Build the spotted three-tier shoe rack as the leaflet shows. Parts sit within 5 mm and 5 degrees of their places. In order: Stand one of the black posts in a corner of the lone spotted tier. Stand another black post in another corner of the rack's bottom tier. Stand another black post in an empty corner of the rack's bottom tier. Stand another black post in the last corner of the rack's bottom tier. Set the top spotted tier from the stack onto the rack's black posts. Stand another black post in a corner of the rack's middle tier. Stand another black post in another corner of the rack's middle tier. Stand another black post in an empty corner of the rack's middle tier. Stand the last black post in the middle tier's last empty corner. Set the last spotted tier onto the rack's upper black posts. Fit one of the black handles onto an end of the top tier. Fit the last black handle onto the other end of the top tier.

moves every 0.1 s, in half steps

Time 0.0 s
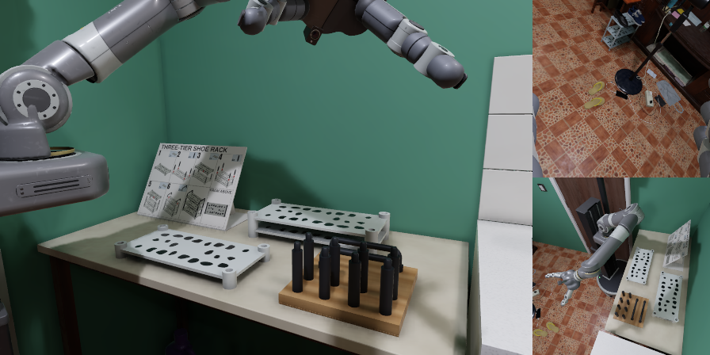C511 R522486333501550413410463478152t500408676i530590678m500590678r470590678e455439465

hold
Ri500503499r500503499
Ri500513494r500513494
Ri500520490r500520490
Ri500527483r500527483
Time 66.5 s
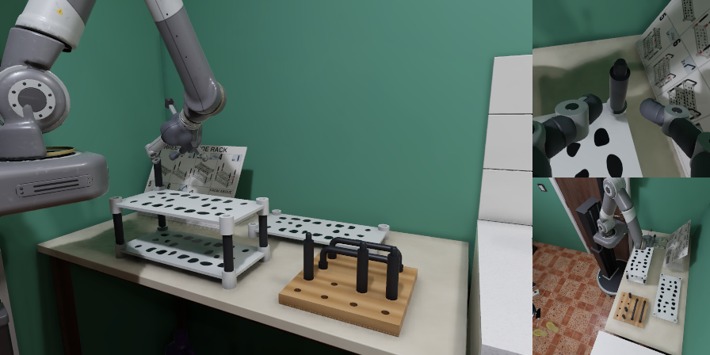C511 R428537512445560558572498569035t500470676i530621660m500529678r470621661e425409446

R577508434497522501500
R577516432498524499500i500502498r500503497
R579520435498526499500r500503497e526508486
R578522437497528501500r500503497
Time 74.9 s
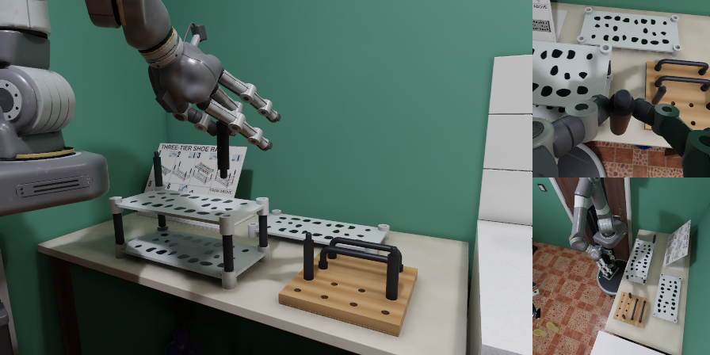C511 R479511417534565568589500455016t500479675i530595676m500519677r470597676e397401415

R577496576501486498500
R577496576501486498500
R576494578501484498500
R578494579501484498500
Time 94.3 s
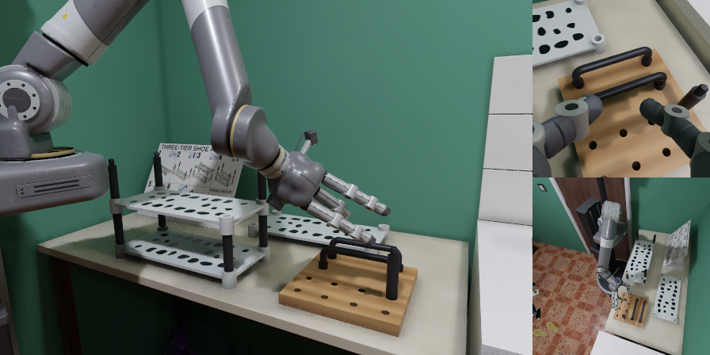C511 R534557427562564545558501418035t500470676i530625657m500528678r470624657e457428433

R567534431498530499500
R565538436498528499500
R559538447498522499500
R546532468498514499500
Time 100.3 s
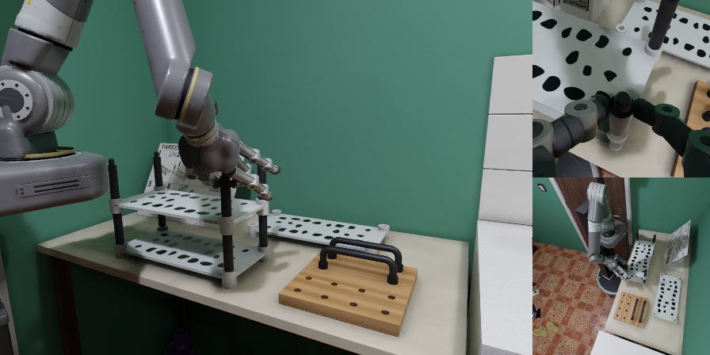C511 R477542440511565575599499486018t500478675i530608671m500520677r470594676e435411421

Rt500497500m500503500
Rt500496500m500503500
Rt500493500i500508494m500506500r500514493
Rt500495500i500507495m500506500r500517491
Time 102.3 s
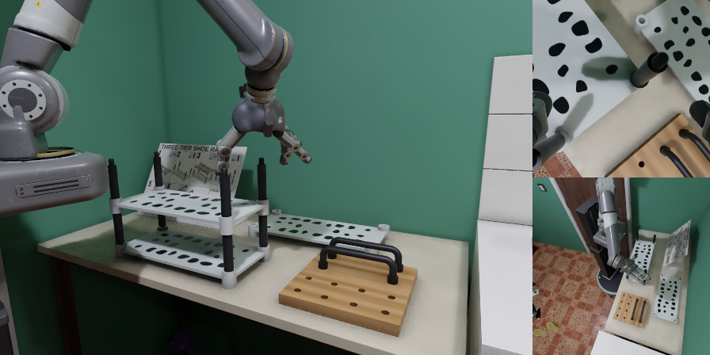C511 R494536461487586550593492537142t500416676i530625657m500582678r470624657e431410434

R561552543481474489500t500495501m500508500
R563554544481474487500t500495499
R564556546481474487500t500497499m500501500e550548561
R564556553481474487500e547552566
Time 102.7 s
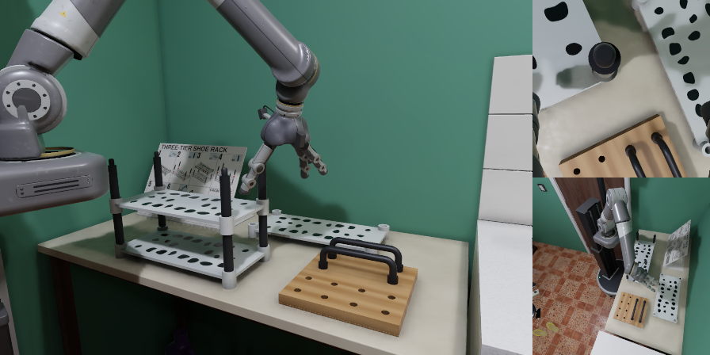C511 R508548471485593534582492557152t500408676i530625657m500590678r470624657e443420446

R564556559481474487500e541556564
R560554564484476486500e535558563
R559550568484478486500
R555546573486480486500
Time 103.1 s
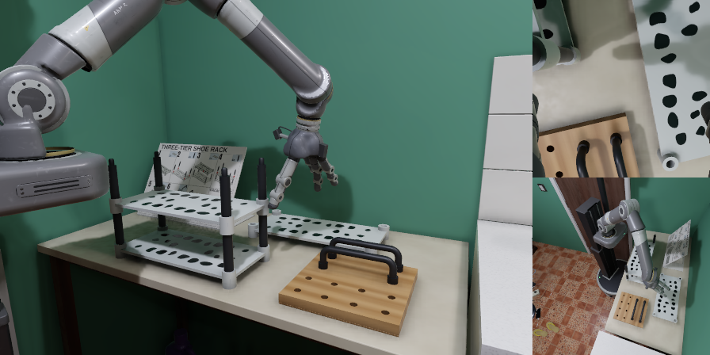C511 R522560485489598518569495572152t500407676i530625657m500590678r470624657e452433461

R549542577486480486500
R546540580486480486500
R542540585487482489500
R538542584489484490500
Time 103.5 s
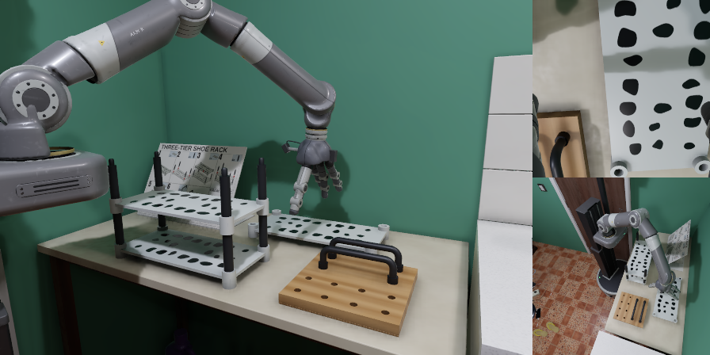C511 R533570503494600506556498582152t500407676i530625657m500590678r470624657e456449474

R530546577491486490500
R523546561494490492500
R512540536498494495500
R506530513
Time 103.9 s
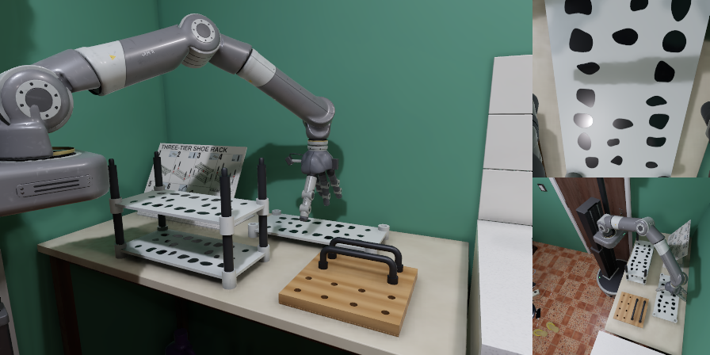C511 R537579516499600500550501587152t500407676i530625657m500590678r470624657e458464482

R504514501
R501502498501500498500
hold
hold
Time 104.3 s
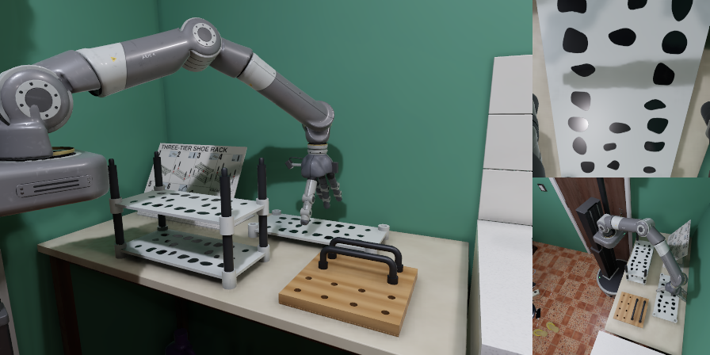C511 R538582516500600500549500587152t500407676i530625657m500590678r470624657e459465483

Rm500501500
Rt500494496i500499500m500506496r500499500
Rt500484490i500497502m500516491r500497502
Rt500478484i500498501m500522486r500496502
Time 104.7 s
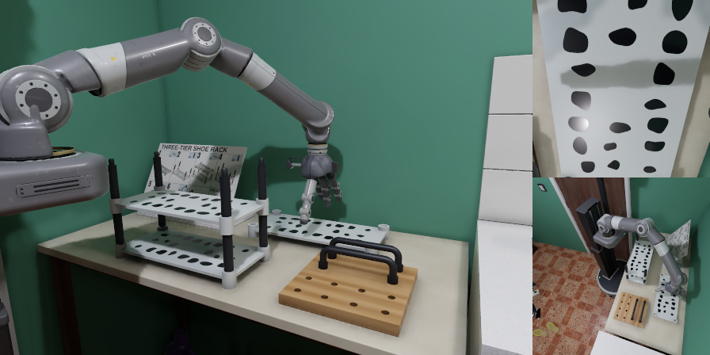C511 R538582516500600500549500587152t500398671i530622658m500601673r470622659e459465483

Rt500478483i500496502m500522486r500496502
Rt500485487m500514489
hold
hold
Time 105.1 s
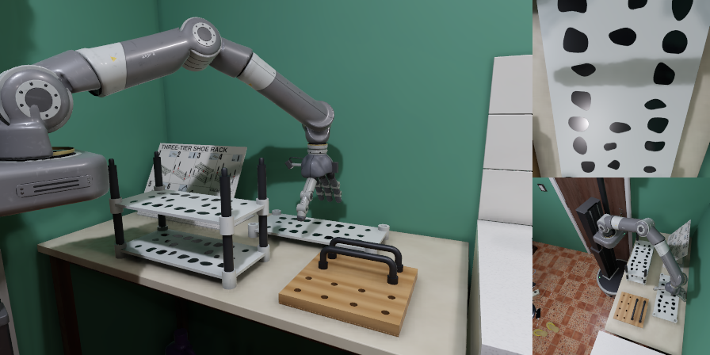C511 R538582516500600500549500587152t500382657i530619660m500617661r470618660e459465483

Rt500499498m500501499
R502502501t500505504i500494503m500496502r500494503
R502512501t500504503i500498501m500498501r500499501
R500524500t500500501
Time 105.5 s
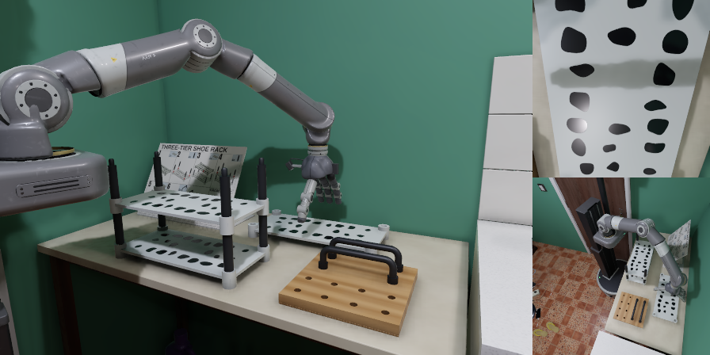C511 R538583516500600500549500587152t500383658i530615662m500614662r470616662e459466483

R501542498t500500501i500499500m500499501r500499500
R503552499t500506504i500496503m500495503r500494503
R502552501t500503503i500497502m500498501r500496502e506536508
R500544500501500498500t500505504i500499501m500499501r500501500
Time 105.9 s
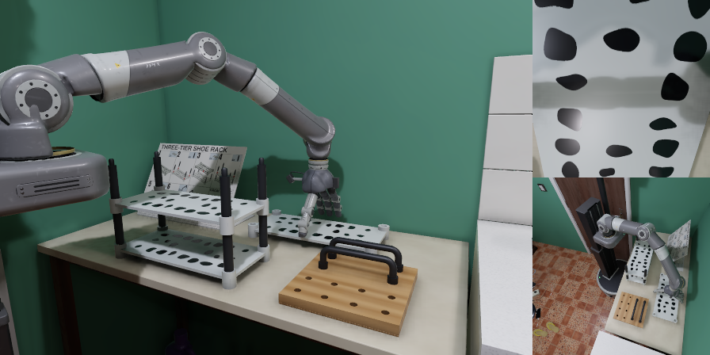C511 R538594516499600500549501587152t500386661i530613664m500611664r470612664e461473484

R498532499t500499499i500502498m500498501r500500499
R498520499t500507506i500493505m500489508r500491506
R500510500t500511508i500489507m500489508r500489507
Rt500511509i500490507m500488509r500488509
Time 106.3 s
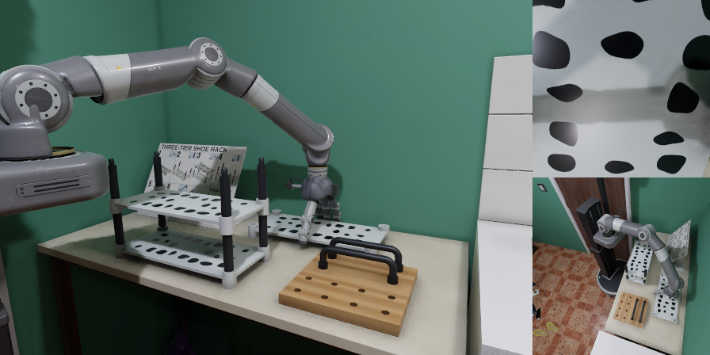C511 R538598516500600500549500587152t500393666i530606668m500603670r470605669e461476484

Rt500511507i500493504m500495503r500490507
Rt500499499i500495503m500501499r500496503
Ri500496503r500501499
Rt500509505i500498501m500493504r500495503
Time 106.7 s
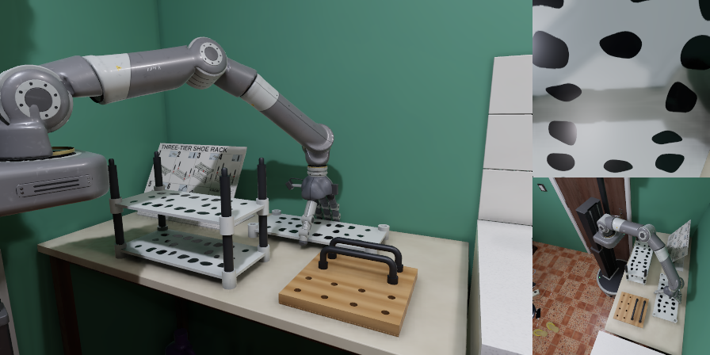C511 R538598516500600500549500587152t500393667i530602671m500603671r470602671e461476484

Rt500519510i500496502m500488506r500490505
Rt500526512i500491503m500485507r500486506
R500496500i500491504
R500488500
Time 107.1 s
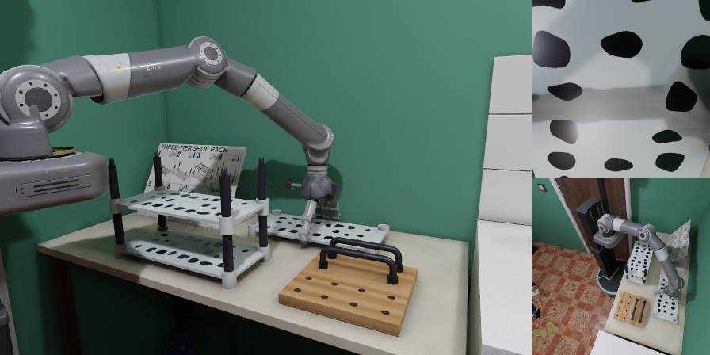C511 R538598516500600500549500587152t500396669i530601671m500601672r470601672e461475484

R501464498
R498436495
R493414491500498500500
R490402488500496500500
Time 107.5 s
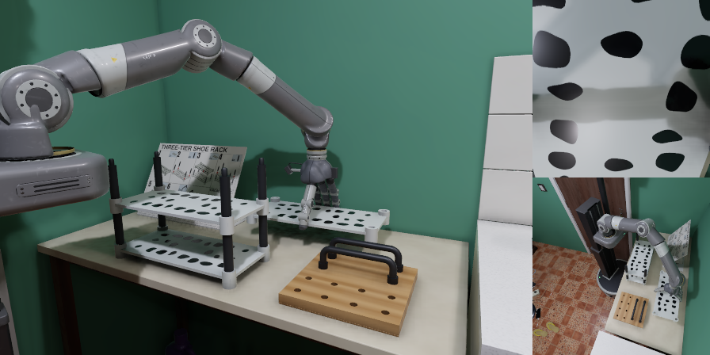C511 R537583515501600500548500588152t500396669i530601671m500601672r470601672e459466483

R484398486499496502500
R478398486499494502500
R469400487
R464404489499496502500e453430488
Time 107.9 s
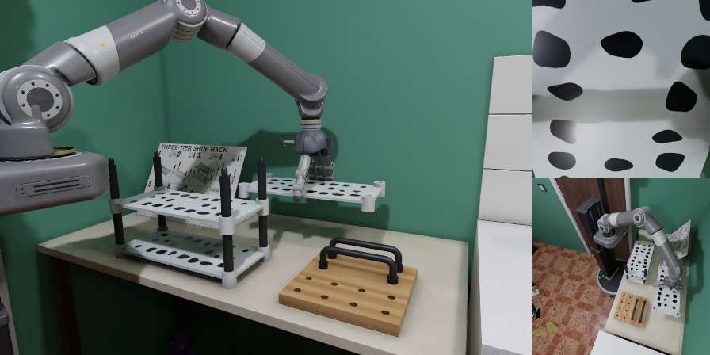C511 R532561512501600501545499589152t500396669i530601671m500601672r470601672e451448479

R457406491499496502500
R450410493497496501500
R439414491
R432420493
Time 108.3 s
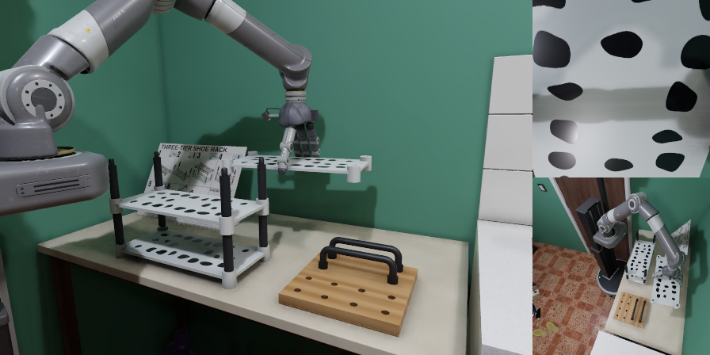C511 R520541510501600500543499590152t500396669i530601671m500601672r470601672e439432475

R424428494
R417436494
R412446492
R409454488
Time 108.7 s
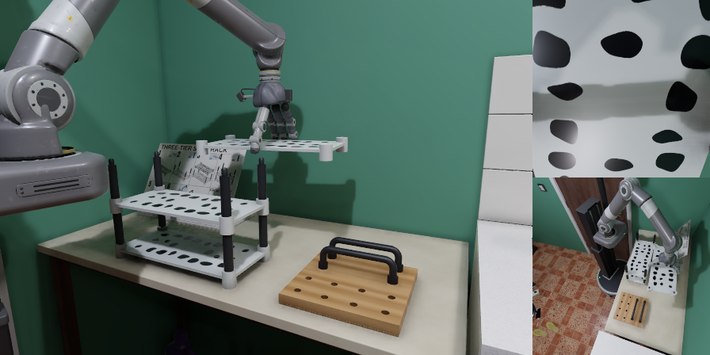C511 R501528508501600500543499590152t500396669i530601671m500601672r470601672e424418467

R406462483499502502500
R404468478499504502500m500487506r500486506
R404476472
R403484467499504502500
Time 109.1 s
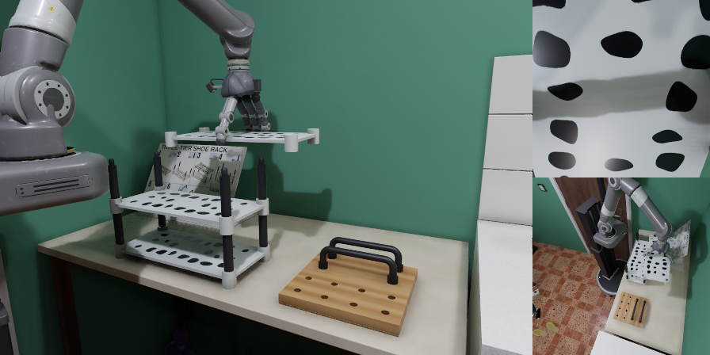C511 R480522503501600501545499589152t500396669i530601671m500601672r470601672e410408454

R405490462
R407494456497504501500
R410498449497504501500
R416502444
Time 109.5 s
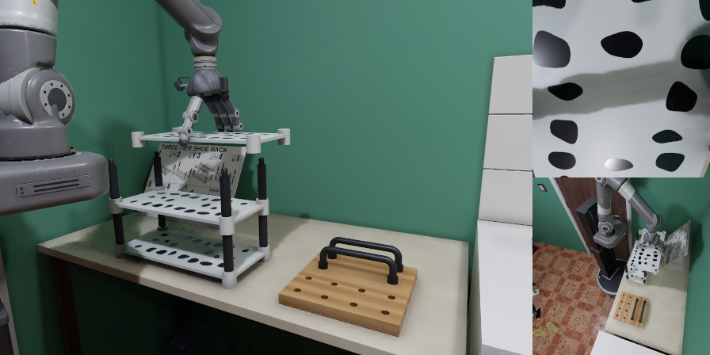C511 R460522493501600500548499588152t500396669i530601671m500601672r470601672e400402435

R426508446499502502500
R439510451
R458512464
R475514476
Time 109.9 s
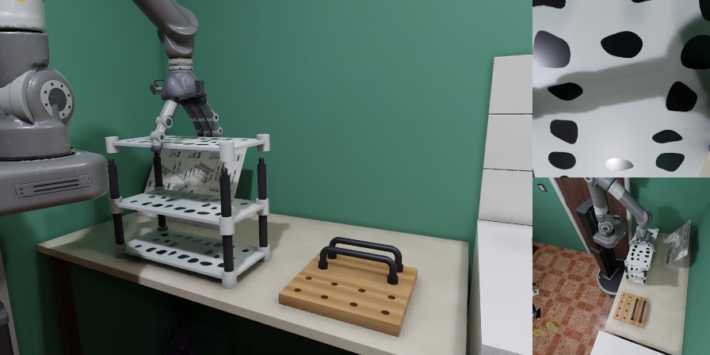C511 R448524484501600501549499587152t500396669i530601671m500601672r470601672e395400420

R488512487
hold
R501498498499502502500m500488505
hold
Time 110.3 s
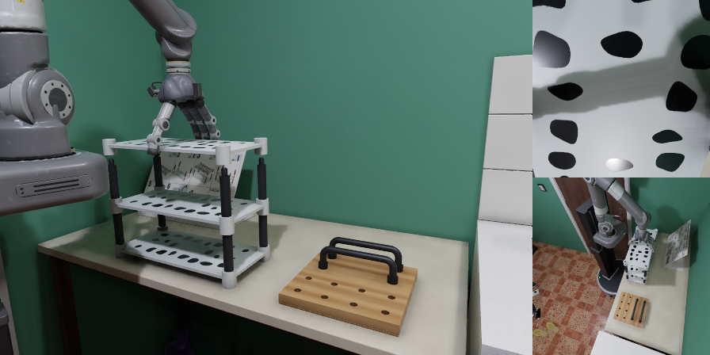C511 R447525482500600500549500587152t500396669i530601671m500601672r470601672e395400419

R500498500
hold
R500502500
R500510500498500499500
R500516500
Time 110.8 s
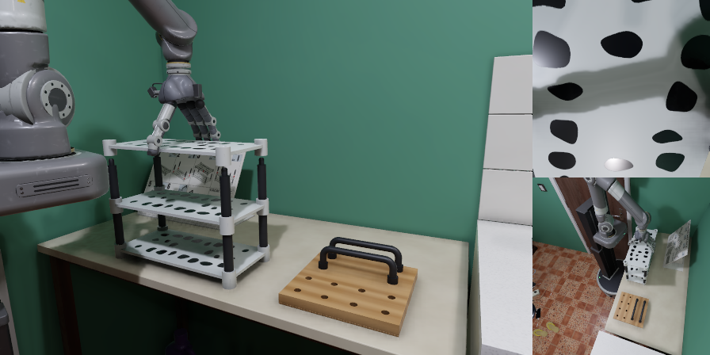C511 R447527482500600500549500587152t500396669i530601671m500601672r470601672e395400420

R500520500
R500522500
R500520500
R500516500t500515508i500495503m500493504r500490505
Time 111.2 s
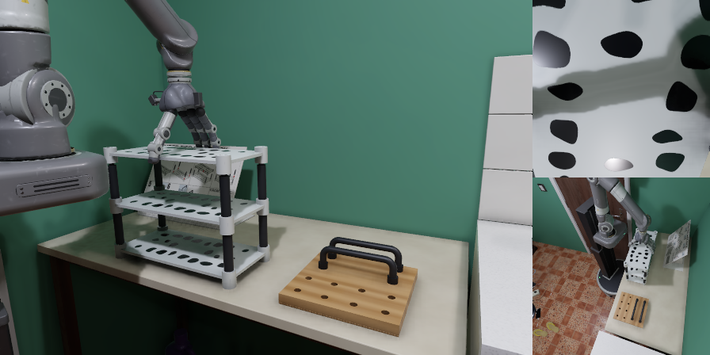C511 R447532482500600499549501587152t500396669i530601671m500601672r470601672e396400425

R500510500t500503502i500499501m500498501r500498501
Rt500499499i500501499m500501499r500501499
Rt500498498i500502498m500502498r500502498
Rt500497497i500503497m500503497r500503497
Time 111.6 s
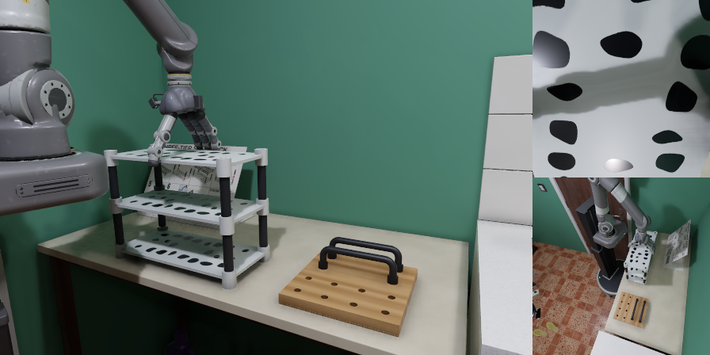C511 R447533482500600500549500587152t500394667i530602671m500603671r470602671e397400426

Rt500495496i500506496m500507495r500507495
Rt500491493i500508494m500509493r500510493
Rt500494495i500507495r500507495
Rr500504497
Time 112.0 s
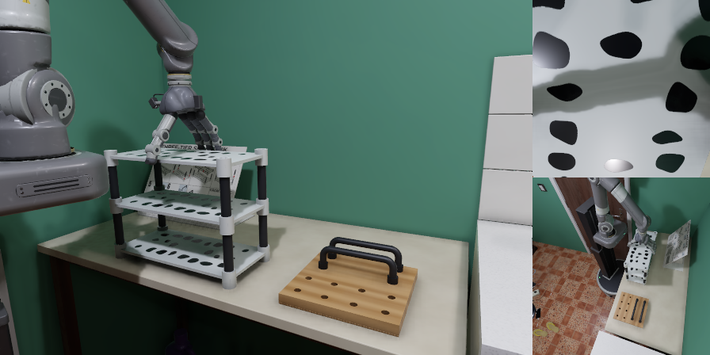C511 R447533482500600499549501587152t500388662i530609665m500610665r470610665e397400426

hold
R501494498
R501482498
R503474499501500498500
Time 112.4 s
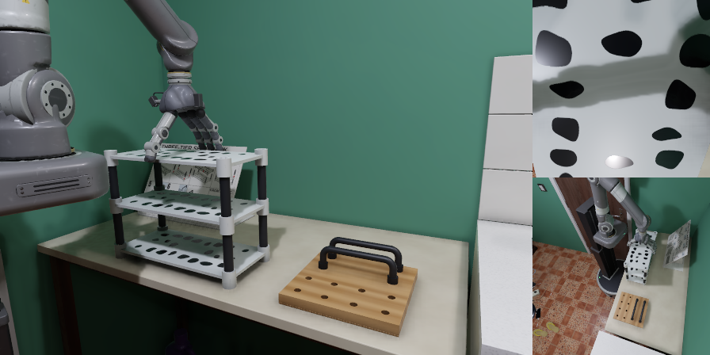C511 R447531482500600499549501587152t500386660i530612663m500612663r470612663e396400424

R507472498499500497500
R518470498499500496500t500506505i500492506m500492506r500493505
R534470495500500489500t500511509i500488510m500488510r500488509
R546472491501500485500t500511509i500488509m500488509
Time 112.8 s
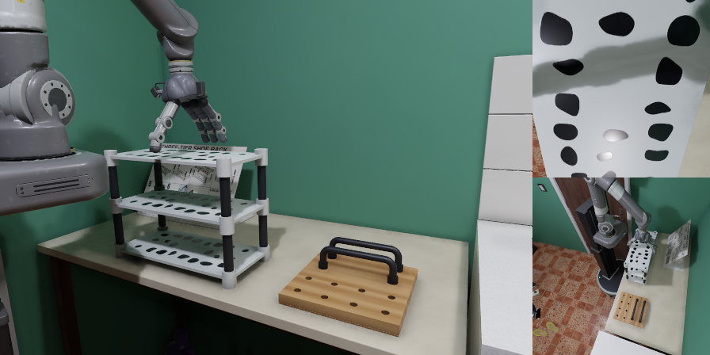C511 R451524481505600499549498587152t500390664i530606668m500606668r470607668e395400419

R555474490501500485500t500512508i500487508m500487508r500487508
R560478487500500483500t500513509i500486507m500486507r500487508
R562482486500502481500t500512507i500487505m500488505r500488506
R562484486500502481500t500514504i500490502m500490502r500489503
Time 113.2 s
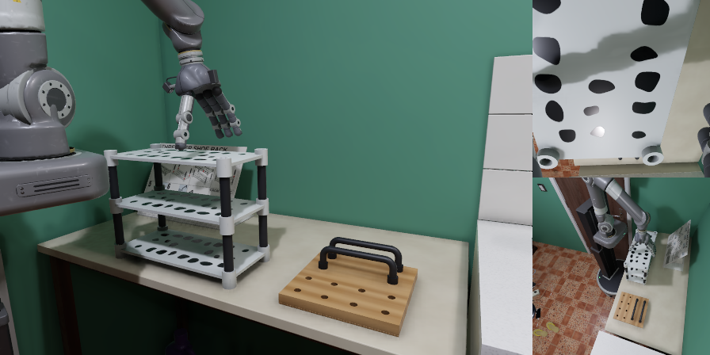C511 R463520479515599500549492587152t500401673i530592677m500592677r470594676e394400417

R562488486501502479500t500516502i500488501m500488501r500489501
R564490487501502479500t500508500i500488500m500488500r500488500
R563492484502500482500t500501500i500488500m500488500r500489500
R563496484502500482500t500507500i500489500m500489500r500489500
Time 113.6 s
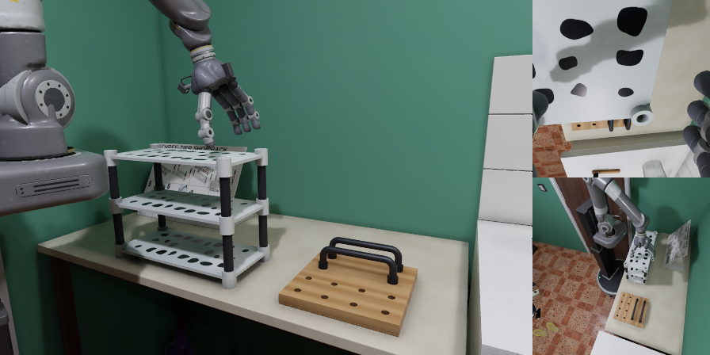C511 R479517475531595501548483586135t500416676i530574678m500575678r470576678e395400418

R564498482503502480500i500489500m500489500r500489500
R564500482503502480500t500509499i500489500m500488500r500489500
R562502482502502482500t500509499i500489500m500489500r500489500
R562504480504502482500t500510499i500489500m500488500r500489500
